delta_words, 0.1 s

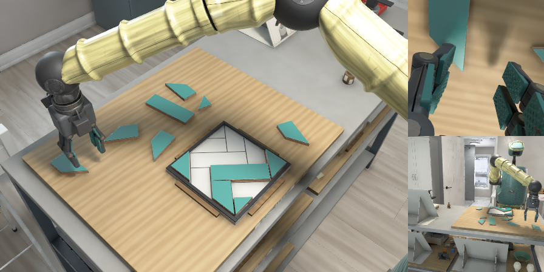R -274 735 612, 2 100 -1, 76 -1 65, 56. Base. Camera 1675, 1 74 67, 100 -2 0

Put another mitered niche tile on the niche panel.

R left 51 down 13 away 2 ccw 8 tipleft 1 B500500500
